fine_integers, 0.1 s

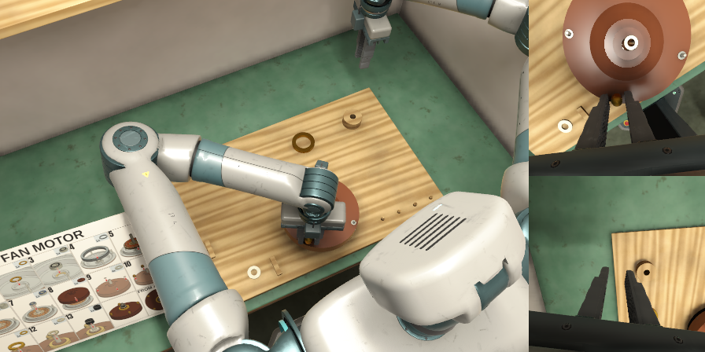R 680 -329 177, 0 0 -100, -98 22 0, 27. L 326 -5 87, 0 0 -100, -47 -89 0, 25. Base. Camera 21 214 1128, 42 -16 -89, -41 -91 -3
67980,-32941,17726,19599,-24531,2,2654,32630,-539,8679,-30497,7530,29,2482,0,0,0

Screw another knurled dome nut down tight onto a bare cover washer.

67977,-32938,17721,19596,-24527,7,2654,32609,-524,8636,-30629,6782,-67,2481,-1,-5,2
